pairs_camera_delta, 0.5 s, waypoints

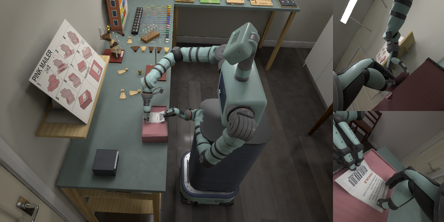R -108 28 1400, -3 64 77, -13 76 -64, 40, tips 13 13 104, 18 65 105, 3 66 105. L -8 26 1402, -90 33 30, 43 51 74, 0, tips 13 -35 104, 18 -43 105, 3 -44 105. Base. Camera 2042, 2 -63 -78

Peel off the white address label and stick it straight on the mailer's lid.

R: position x=+9 y=+0 z=+2 rotation rx=-0.2 ry=-0.1 rz=+0.2 grip=+1 thumb thumb_x=+0 thumb_y=+0 thumb_z=+0 index index_x=+0 index_y=+1 index_z=+0 middle middle_x=+0 middle_y=+0 middle_z=+0 | L: position x=+0 y=+0 z=+0 rotation rx=-0.1 ry=+0.0 rz=+0.0 thumb thumb_x=+2 thumb_y=-11 thumb_z=-4 index index_x=-1 index_y=+7 index_z=-3 middle middle_x=+0 middle_y=+3 middle_z=-2 | base forward=+0 left=+0 turn_left=+0.0
